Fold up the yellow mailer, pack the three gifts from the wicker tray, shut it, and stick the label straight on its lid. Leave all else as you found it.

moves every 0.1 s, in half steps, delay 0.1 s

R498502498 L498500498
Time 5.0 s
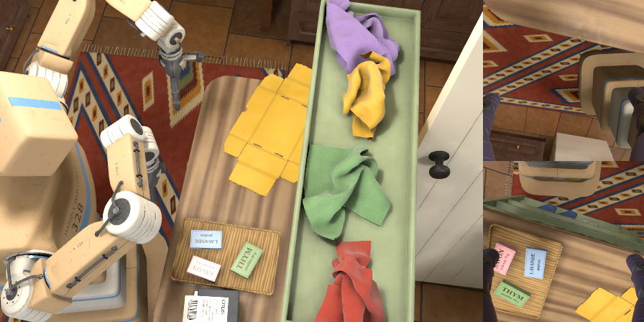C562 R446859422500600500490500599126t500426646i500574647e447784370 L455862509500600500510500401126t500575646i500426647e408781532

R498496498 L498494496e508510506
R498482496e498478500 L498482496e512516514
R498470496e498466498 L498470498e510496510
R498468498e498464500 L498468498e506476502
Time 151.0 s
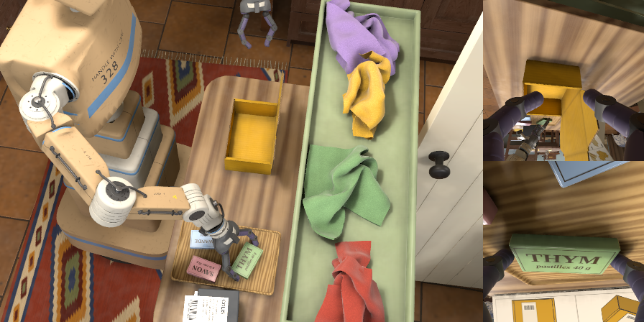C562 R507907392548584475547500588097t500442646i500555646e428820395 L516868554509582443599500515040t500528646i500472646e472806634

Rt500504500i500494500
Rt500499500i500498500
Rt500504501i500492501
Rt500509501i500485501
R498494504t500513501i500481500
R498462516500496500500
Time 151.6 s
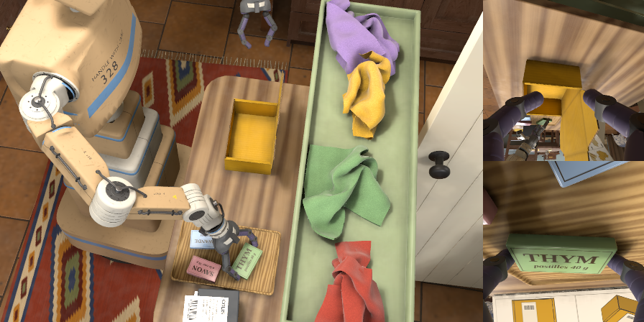C562 R507907392548584475547500588090t500444646i500551647e428819395 L516868554509582443599500515040t500528646i500472646e472806634

R499430534500494500500t500514500i500481499
R493434562500490500500e506458504
R493454588500484500500e516466514
R496466600500482500500e524476520
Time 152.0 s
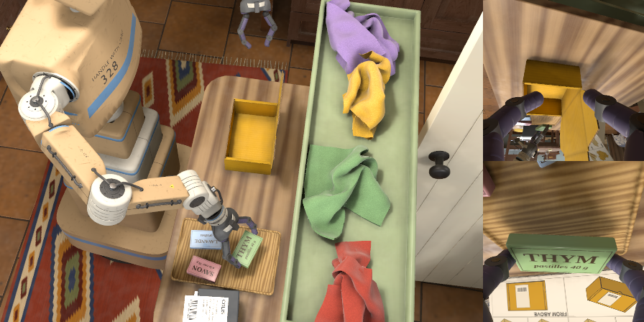C562 R506895403550584478541500591089t500445646i500551647e428811395 L516868554509582443599500515040t500528646i500472646e472806634

R496470602500482502500e530480528
R494470604500482502500e535478533
R494470606500480500500e535476537
R494474604500480500500
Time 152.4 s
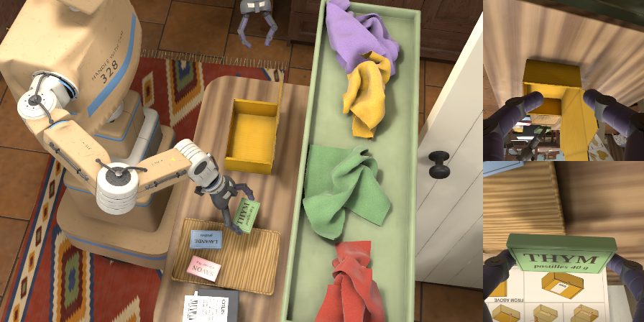C562 R506888422552584484530500595089t500445646i500551647e433808400 L516868554509582443599500515040t500528646i500472646e472805634

R496476604500482500500
R500484606500482500500
R504492604500482502500
R508498606500480502500e539492567
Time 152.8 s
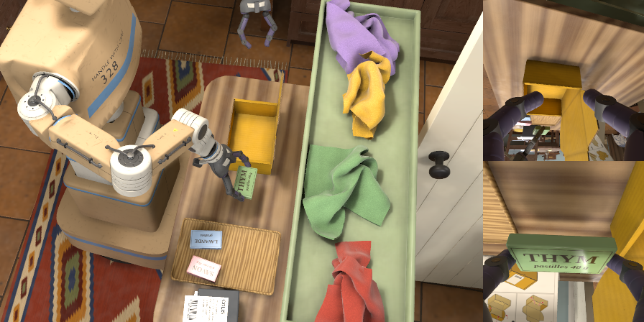C562 R506883445554583491516500599089t500445646i500551647e441805410 L516868554509582443599500515040t500528646i500472646e472806634

R510502604502482500500
R510502606502482500500
R510506604500482500500
R510526598500482500500
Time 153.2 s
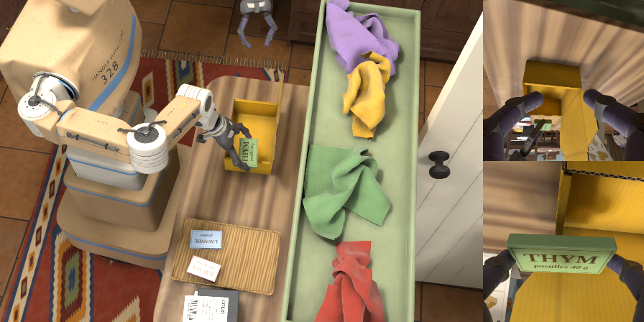C562 R508883472554584500500500600089t500445646i500551647e450806429 L516868554509582443599500515040t500528646i500472646e472806634

R511548584500484498500
R511576552502490498500e511546544
R510594520
R508588502
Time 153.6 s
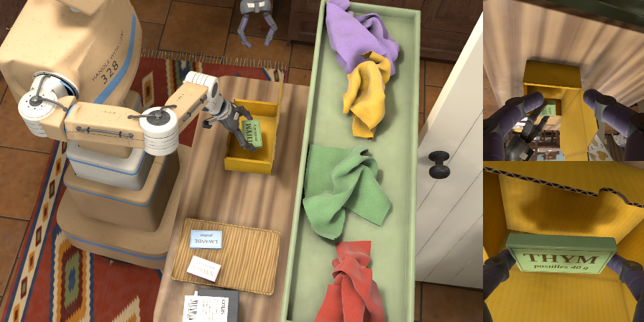C562 R511893487554584504492500600089t500445646i500551647e453812438 L516868554509582443599500515040t500528646i500472646e472806634

R504568496500498498500
R500540496
hold
hold
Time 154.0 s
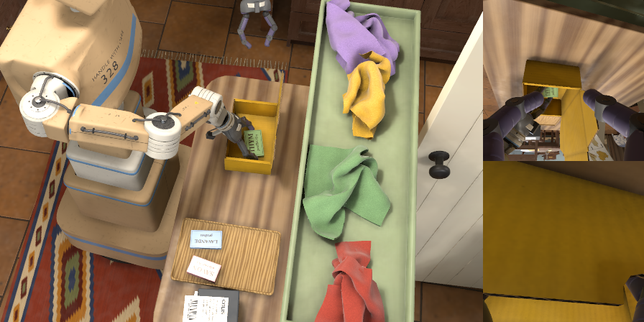C562 R512908488554584505490500600089t500445646i500551647e453822441 L516869554509582443599500515040t500528646i500472646e472806634

hold
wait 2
R498502498t500506500i500490500
Rt500499500i500499500
Rt500498500i500502500
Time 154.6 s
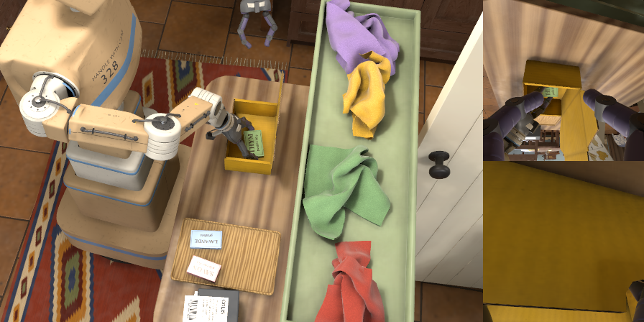C562 R512908487554584505490500600091t500444646i500551647e452822441 L516869554509582443599500515040t500528646i500472646e472806634

Rt500496500i500504500
Rt500491500i500512500
Ri500514500
Rt500496500i500513499
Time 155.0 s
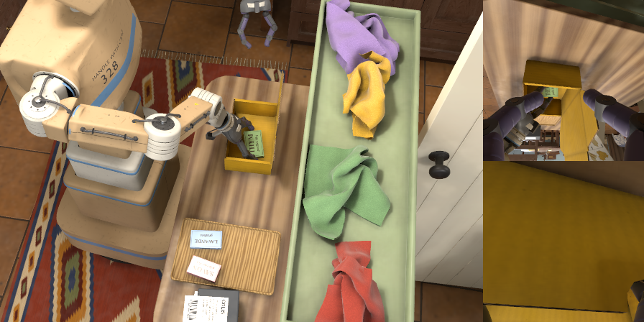C562 R512908487554584505490500600109t500435646i500561647e452822441 L516869554509582443599500515040t500528646i500472646e472806634

Rt500501500i500506499
Ri500499500
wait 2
Ri500498500
R496476500
